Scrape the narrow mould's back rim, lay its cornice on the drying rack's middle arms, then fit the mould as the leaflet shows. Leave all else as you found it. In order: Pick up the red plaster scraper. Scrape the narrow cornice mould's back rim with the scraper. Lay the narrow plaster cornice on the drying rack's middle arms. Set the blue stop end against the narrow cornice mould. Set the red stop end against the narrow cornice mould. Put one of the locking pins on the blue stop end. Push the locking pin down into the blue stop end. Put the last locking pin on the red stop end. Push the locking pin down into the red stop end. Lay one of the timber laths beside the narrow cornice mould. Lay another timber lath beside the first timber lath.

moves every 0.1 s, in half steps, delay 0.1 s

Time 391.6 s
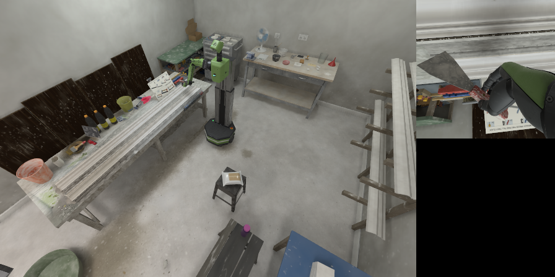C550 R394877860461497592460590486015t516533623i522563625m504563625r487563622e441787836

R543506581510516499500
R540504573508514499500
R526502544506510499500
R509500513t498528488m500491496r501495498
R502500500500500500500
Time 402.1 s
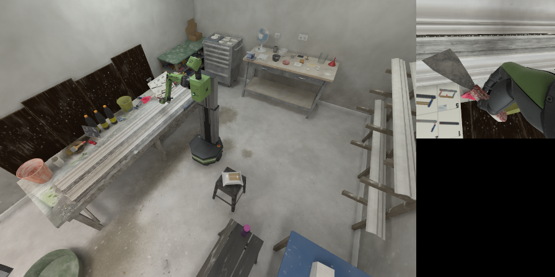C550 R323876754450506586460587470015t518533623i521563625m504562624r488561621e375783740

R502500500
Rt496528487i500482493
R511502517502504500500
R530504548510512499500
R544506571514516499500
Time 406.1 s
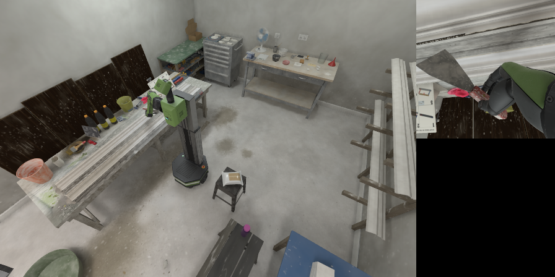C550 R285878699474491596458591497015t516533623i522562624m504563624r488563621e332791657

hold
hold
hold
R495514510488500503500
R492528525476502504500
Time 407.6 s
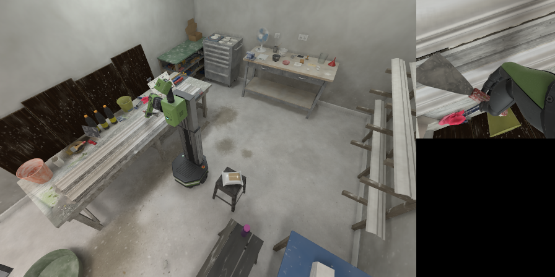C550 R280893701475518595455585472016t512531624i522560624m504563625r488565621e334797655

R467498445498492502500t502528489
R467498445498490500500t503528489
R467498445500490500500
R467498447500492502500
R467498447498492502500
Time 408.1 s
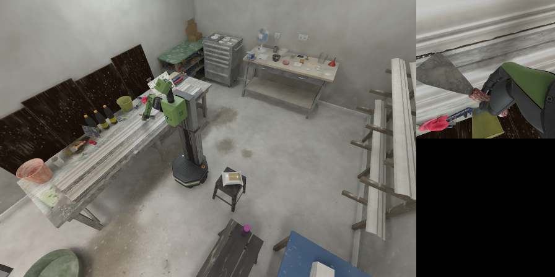C550 R271893685467518592457584468016t513531624i521560624m504563625r488565621e330797653

R467498447498490500500
R467496447498490500500
R469496446498492500500t504528489
R469496446498492500500
R469498446498492500500
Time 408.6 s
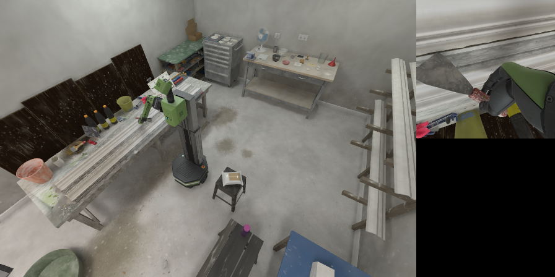C550 R262893670459520589460584463016t513531624i521560624m504563624r488564621e327799650

R467498447498492502500
R470496448498492502500
R470496448498490500500t504529488
R467496447498490500500
R468496449498492502500
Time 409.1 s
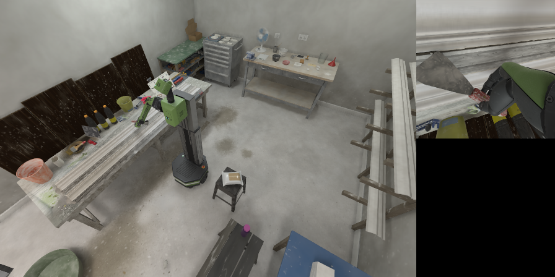C550 R254893656451521585463583458016t513531624i521560624m504563624r488565621e325803646

R468496449496492502500
R468496449496492502500t506530488
R468496449498492500500
R470496448498492500500
R470494448496492502500
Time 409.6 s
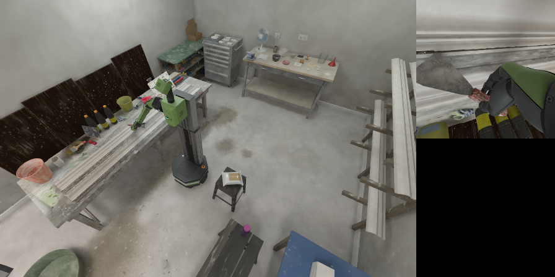C550 R246893641445523580467582454016t513531624i521560624m504563624r488565621e323809640

R468494449496494502500
R468494451498494500500
R468496451498492500500
R468496451496492500500
R468494451496492502500
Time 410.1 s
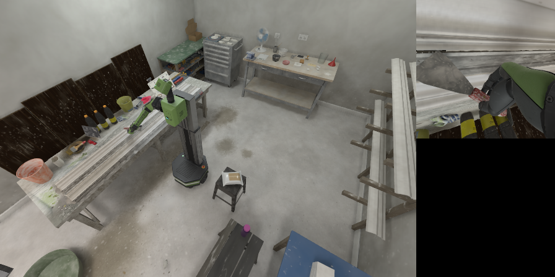C550 R237893627439524576470581450016t514531624i521560624m504563624r488564621e321815633

R470496452496494500500
R468494451496492500500t507529488i499490496m501494498
R468494451496492500500
R468494451496492500500
R470496452496492500500t506531487i499488496m500493498r501493497
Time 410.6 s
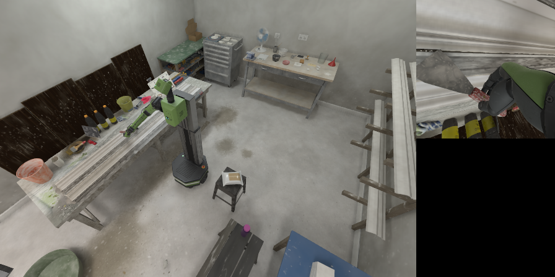C550 R229892613434527571474580446016t515531624i521560624m504563625r488564621e318820623

R470496450496492500500t506532486m500493497
R472496454496492500500
R482496473t507532486
R493496493
hold
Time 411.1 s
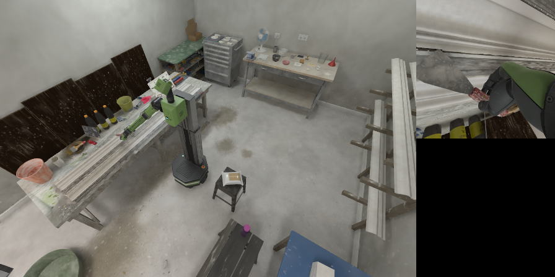C550 R223892602431528566477579443016t515531624i521561624m504563624r488564621e316824613

hold
hold
hold
R498496502
R496494504
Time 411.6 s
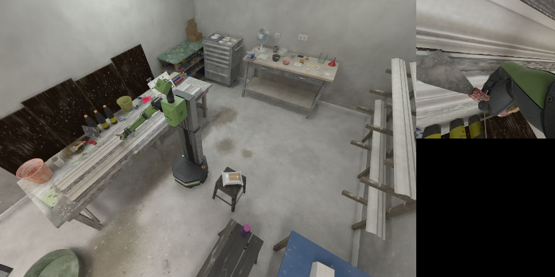C550 R223892602430528566477579443016t515531624i521561624m504563624r488564621e316824613

hold
hold
R498492502500500502500
R503466508502504504500
R507442515505508508500
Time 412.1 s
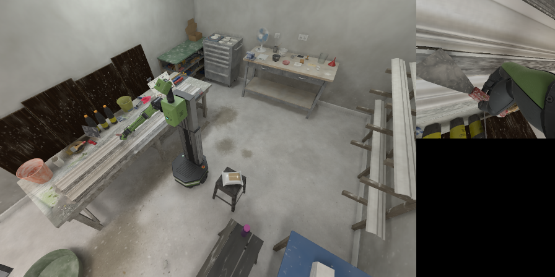C550 R223891602431527567477579443016t516531624i521561624m504563624r488563620e316823614

R514442527505506508500
R523454536507506507500t503528487i499482493r500497499
R527458536506506505500t500526488
R531460536506504505500t499525489
R540472551506504505500
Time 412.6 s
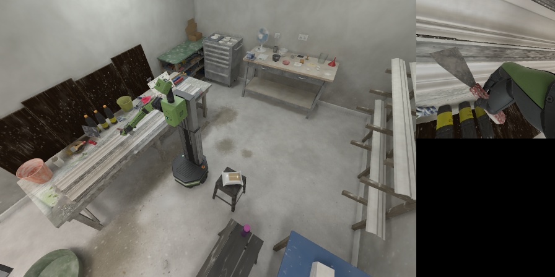C550 R228877610433519572468580449014t521535623i520565625m504563624r489560619e315815627

R550484568506504503500
R553492576504504502500t498525488i500480492
R551498578504506502500
R549502578502508500500t497526488m500492497r500499500
R549502578502508498500
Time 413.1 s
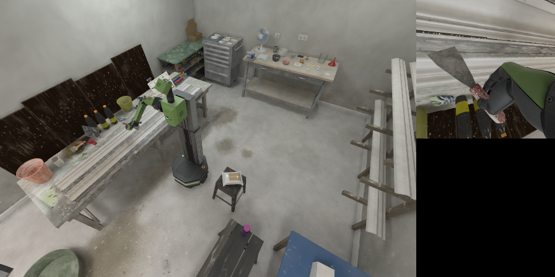C550 R241874629435514575464581454015t520534623i520564625m504563624r488560619e314796641

R549504580502508498500t498528488i500480493r500498500
R551504582502512498500
R549506580504514498500
R549506580508516499500
R549506582512516499500t498527488
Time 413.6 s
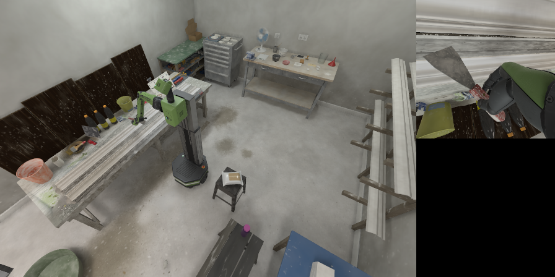C550 R254874652443513581462583459015t518534623i522564625m504563625r488561620e310780644

R548508574514516499500
R530506546510510499500t497526488i499482493
R511502515504504500500
hold
hold
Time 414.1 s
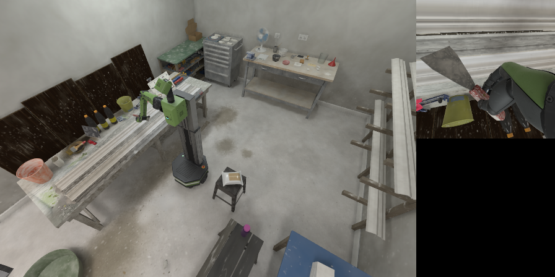C550 R262875665450507587459586470015t517533623i522563625m504563625r488562620e315782649

hold
Rt499528487
R502500500
R502502498
hold
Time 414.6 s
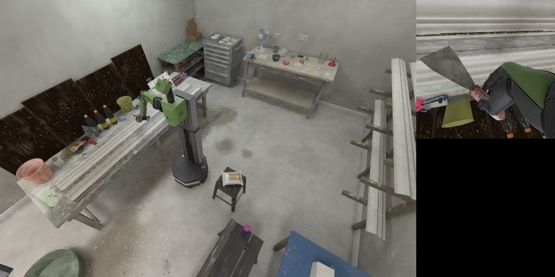C550 R262875665451507587459586470015t517533623i522563625m504563625r488562620e315783649

hold
hold
R521502532506508499500
R542504567512516499500
R549504580514518499500
R547504580514518499500
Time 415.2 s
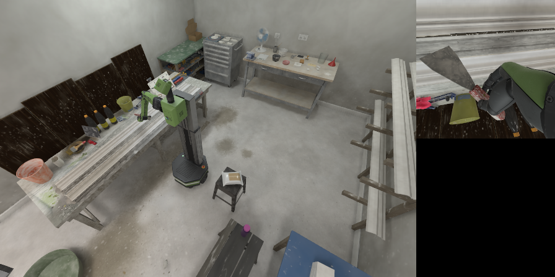C550 R267876672456503590457587476015t517533623i522563625m504563625r488562620e319785651

R545506581512518499500
R545504579510518499500t498528487i498482493m501491496
R547504580508516499500
R544502575508514499500
R528502546504510500500
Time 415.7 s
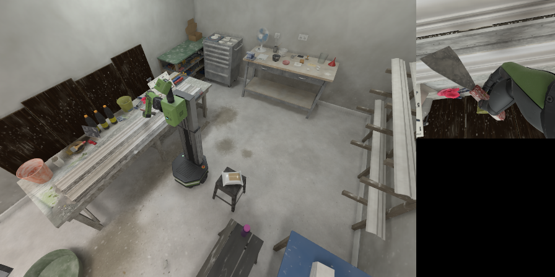C550 R280877694471493595456589493015t516533623i521563625m504563625r488562620e328789655

hold
R500500498
hold
hold
hold
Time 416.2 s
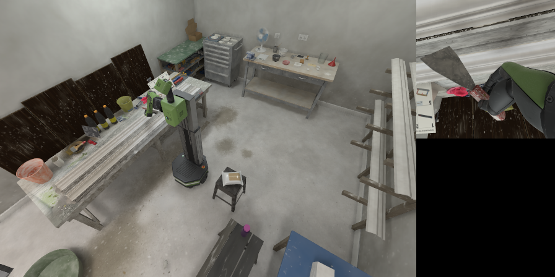C550 R283877700475491596455589496015t516533623i520563625m504563625r488562620e331790656

R499514510490498499500
R496528520480498498500
R496532524476498498500
R498534522476498498500
R502536520480502500500
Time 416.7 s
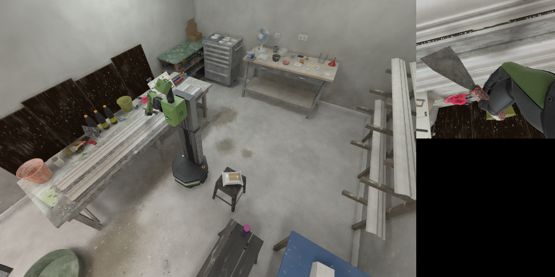C550 R282883704474503596457589485015t516533623i520563625m504563625r488562620e332791657

R501538516486504501500
R499532506492504501500
R493522493496500500500
R484510471498496500500
R472502452498492500500
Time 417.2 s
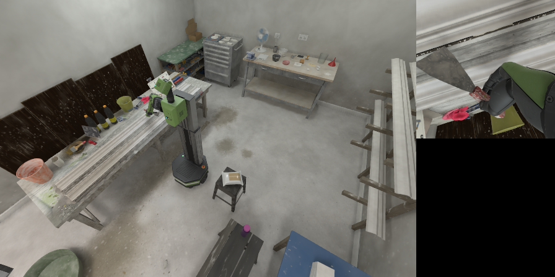C550 R282892707476515596457587476015t514532623i520562624m504564625r488563621e335798655

R467500443498490500500
R467498443500490500500
R465498443500490500500
R465498443498490500500
R467498443498490500500
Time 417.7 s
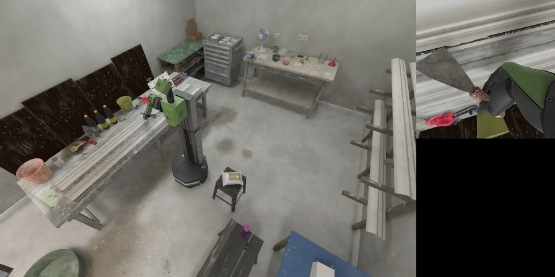C550 R274893692467516593459587471015t513532623i520562624m505564625r488564621e331798653

R467500443498490500500
R467500445498490500500t503529487i500485494
R467498443498490500500
R467498443498490500500
R470498448498492500500
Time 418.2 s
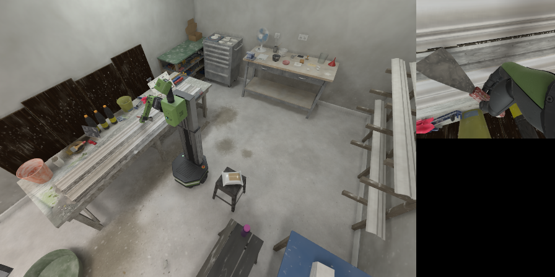C550 R265893676459518589463586466015t513532623i521562624m505564625r488564621e328799650

R481498467498494502500
hold
R500498500500500500500t504530487m500490495
hold
R500494500500500502500
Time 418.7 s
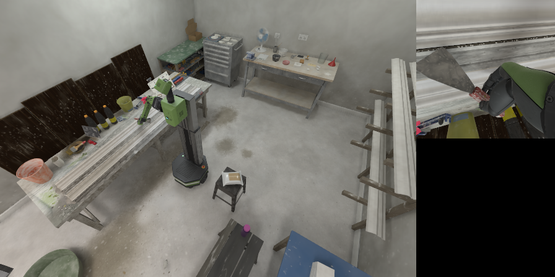C550 R260893669455519587464586463015t514532623i521562624m505564625r488564621e326801649

R504468500502498504500
R510440503508496505500
R526432520520500504500
R542436541528504504500
R549458560528510502500
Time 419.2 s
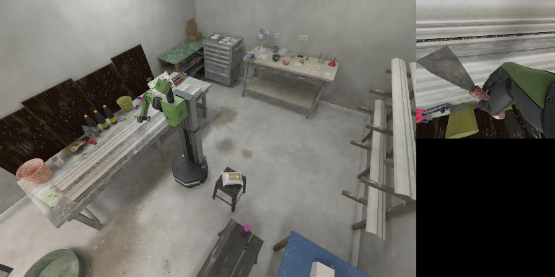C550 R263882671453511588462587469015t515533623i521562624m504563624r488562620e321789651

R550482574524516502500
R551498582516520501500
R549502584512518501500
R549502582510518499500
R545502577508516499500
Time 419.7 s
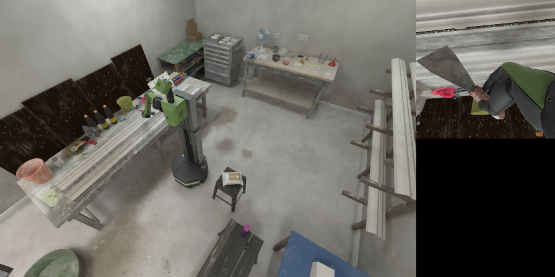C550 R277876691466493594459591492015t516533623i521562624m504563624r488562620e327788655

R528502546
hold
R502500500
hold
R498502498498502502500
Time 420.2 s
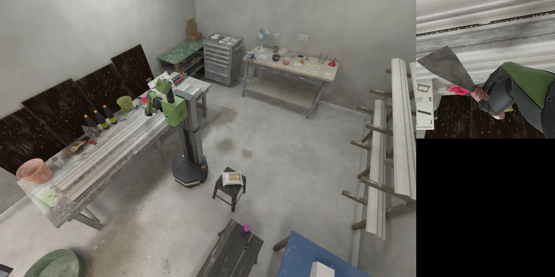C550 R283876702472490596459591498015t516533623i521562624m504563624r488562620e331790656

R490514495487502509500
R481526494475504514500
R487534507469506513500
R500540526469508509500
R504542526478508506500
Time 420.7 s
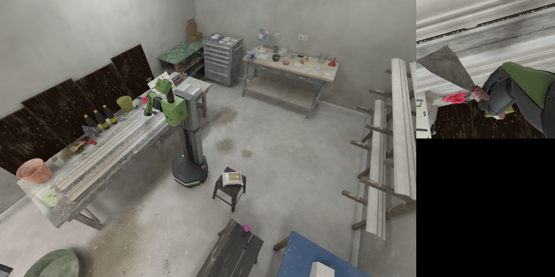C550 R280882702476503597452586485015t516533623i521562624m504563624r488562620e331791656

R501542514490508503500
R498534502496504500500
R495522492
R490510481498498500500
R488504473498496500500t506530487i499485495
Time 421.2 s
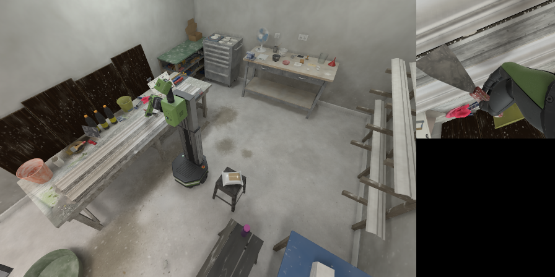C550 R280892706481513597449584479015t513532623i521561624m504564624r488563621e334801653

R485500467498494500500
R481500465
R479500468500496500500
R479500468498496500500t508530488i499488495r500495498
R481498469498496500500
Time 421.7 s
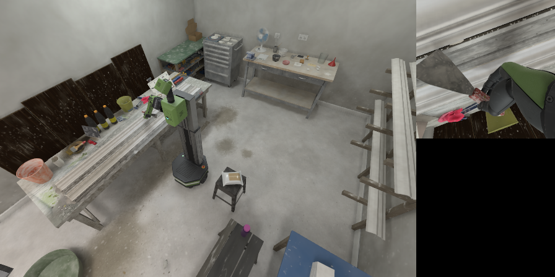C550 R276893698477514596451584476016t512531624i521560624m504564624r488564621e333801652

R481498469498496500500t508529488m500491496
R481498469498496502500t508529488i499489496r500496499
R479498468498496502500
R479498468498496500500
R482498471500496500500
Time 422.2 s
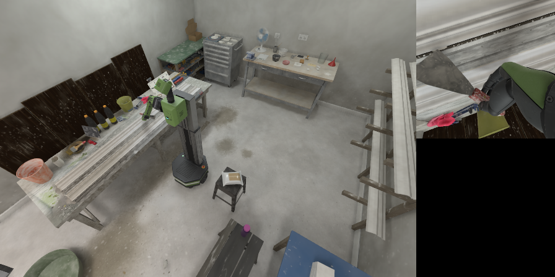C550 R271893689472515595452584472016t513531624i521560624m504564624r488564620e331801651

R489498483
Rt509529488r500497499
R498498498498500502500
hold
hold
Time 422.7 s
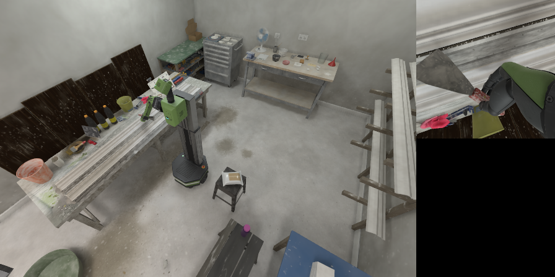C550 R269894686470516594453584471016t513531624i521560624m504564624r488564620e330801650

R502466500502498504500
R508438501506494503500t510529488
R517442509514496501500i499486495
R521458516520500500500t505528488i499482493m500491496r500501501
R522464520522502500500t501529487i499477491m500489496r500501501
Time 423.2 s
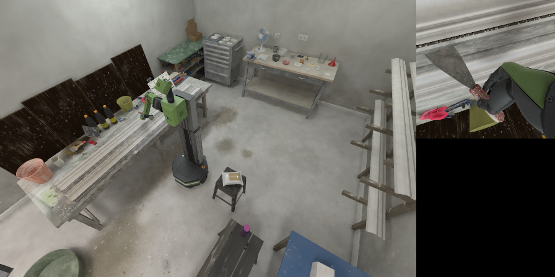C550 R271884686467511594453584474015t520534623i521565625m504563624r488561619e326791653

R524466524522504500500
R531476540518508498500
R539488555516512499500t499528488i500478492m501491497r500499500
R542496565512514499500t498527488i500479492
R539500563508512499500t498526489m501492497
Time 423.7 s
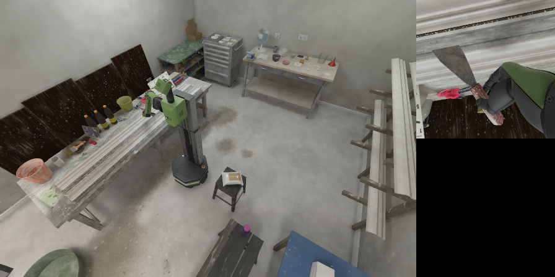C550 R278876696472494596453588492014t521534623i520564625m504561624r488562620e328789655

R523500538504508500500t498525490i500480493
R507500511t498524490i500481493
Rt498523491i500482494
Rt498523491i499484494m500492496
Rt498522492i499484495
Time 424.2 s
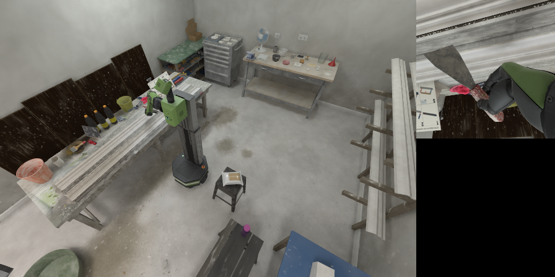C550 R284876705478490597453588498015t518533624i522563625m504562625r488561620e331791657

Rt499522492i498485495
Rm501492497 B502500500
Rt500522492i499487495 B508500500
B517500499
R498498496500500500500i500486495 B527500499
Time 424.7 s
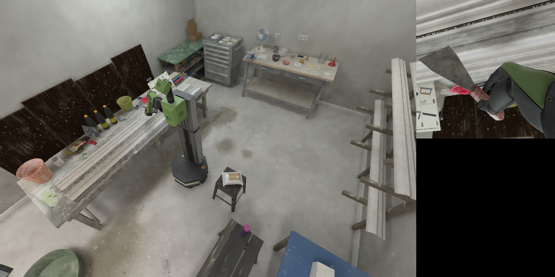C550 R283876704478490597453588498016t516532624i521563625m504563625r488562620e331791655

R498498494t500524491i499485495 B535500500
Rt500525490m500491496 B543500500
B550500499
B556500499
B561500499
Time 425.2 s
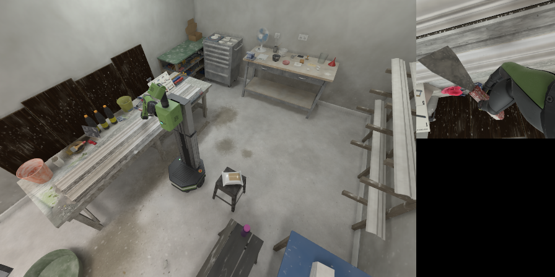C550 R272876687478491597453588498015t516532624i521563625m504563625r488562620e319790638

B564500499
B567500498
B568500498
B569500499
B568500499
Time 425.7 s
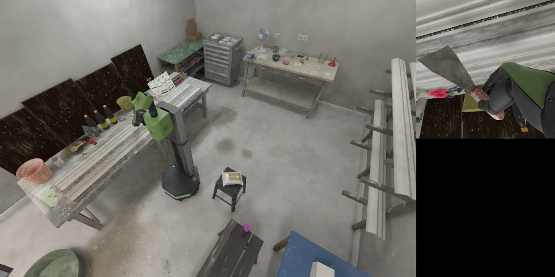C550 R253876658479490597453588498015t516532624i521563625m504563625r488562620e300790609

B565500499
B562500499
B557500499
B552500499
B544500499
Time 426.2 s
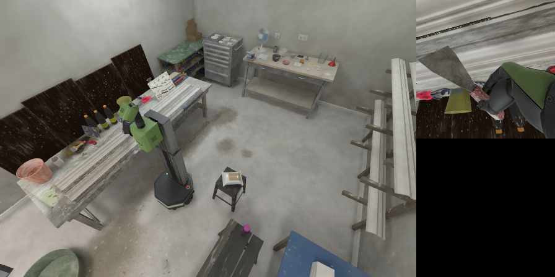C550 R234876629479490597453588498015t516532624i521563625m504563625r488562620e281790580

B537500499
B529500499
B520500500
B511500500
hold
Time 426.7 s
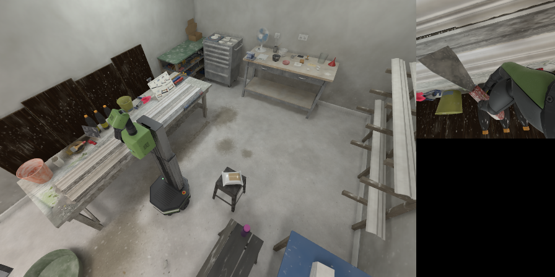C550 R224876613479490597453588499015t516532624i521563625m504563625r488562620e271790565

hold
hold
hold
hold
hold
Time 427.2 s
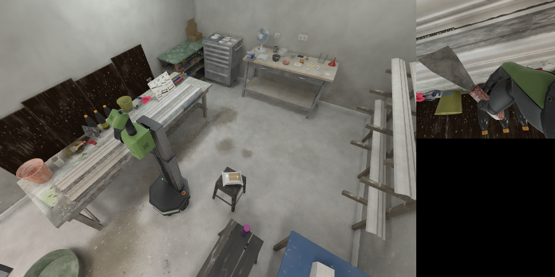C550 R224876613479490597453588499015t516532624i521563625m504563625r488562620e270790564

hold
hold
R503518510488500499500
R504538518476498498500
R506544520472498496500
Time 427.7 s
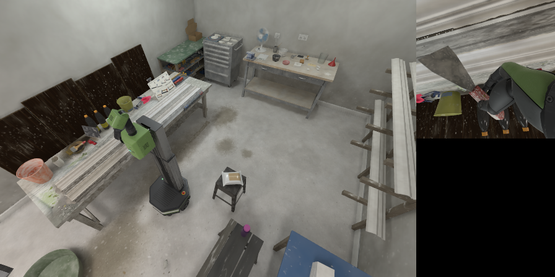C550 R224878614479494598453588495015t516532624i521563625m504563625r488562620e271791564

R505542518472498496500
R503542514480500498500t500524491r500500501
R501542508490504499500
R498534500
R496522494r500498500
